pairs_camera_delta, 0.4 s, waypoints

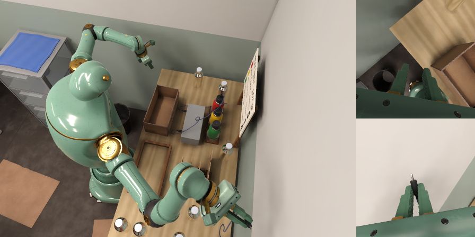R 187 284 670, 79 59 18, -62 77 17, 10. L -173 -336 1506, 28 36 89, 43 78 -45, 28. Base. Camera 1355, 2 -50 -87

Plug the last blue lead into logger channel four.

R: position x=-5 y=-99 z=-121 rotation rx=-11.9 ry=+4.1 rz=-13.3 grip=-10 | L: position x=+0 y=+0 z=+0 rotation rx=-0.1 ry=+0.0 rz=+0.0 | base forward=+0 left=+0 turn_left=+0.0
